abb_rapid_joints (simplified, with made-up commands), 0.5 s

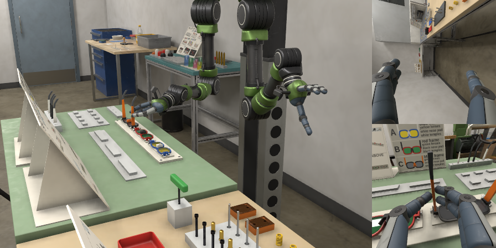R joints -39 -11 112 -9 -23 108, 543 19 957, 96 -10 -25, -10 -99 2, 5, tips 0 -12 144, 12 10 146, -12 10 146. L joints 80 0 140 0 -108 0, 163 690 1086, 17 94 -31, -5 -31 -95, 126, tips 0 75 145, 12 -74 147, -12 -74 147. Torso joints 619. Base. Camera 1010 1641 1429, -38 -88 -30, -91 40 -2
T_ROB_R: MoveAbsJ [-38.5,-11.3,112.5,-8.7,-23.2,107.7], v10, fine, tool0;
T_ROB_R: g_MoveTo 5.1;
T_ROB_R: Set_thumb [0.0,-12.0,144.4];
T_ROB_R: Set_index [11.5,10.1,146.1];
T_ROB_R: Set_middle [-11.5,10.4,146.2];
T_ROB_L: MoveAbsJ [80.2,-0.2,140.3,0.2,-108.1,-0.1], v10, fine, tool0;
T_ROB_L: g_MoveTo 126.1;
T_ROB_L: Set_thumb [0.0,75.2,145.4];
T_ROB_L: Set_index [11.5,-74.0,146.6];
T_ROB_L: Set_middle [-11.5,-74.0,146.6];
Set_torso [618.6];
Set_base [0.0,0.0,0.0];

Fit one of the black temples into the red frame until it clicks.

T_ROB_R: MoveAbsJ [-38.8,-11.5,112.9,-9.3,-23.4,108.3], v10, fine, tool0;
T_ROB_R: g_MoveTo 12.9;
T_ROB_R: Set_thumb [0.0,-15.5,144.5];
T_ROB_R: Set_index [11.5,13.6,146.1];
T_ROB_R: Set_middle [-11.5,13.9,146.2];
T_ROB_L: Set_index [11.5,-74.1,146.5];
T_ROB_L: Set_middle [-11.5,-74.1,146.5];
Set_base [0.0,0.1,0.0];
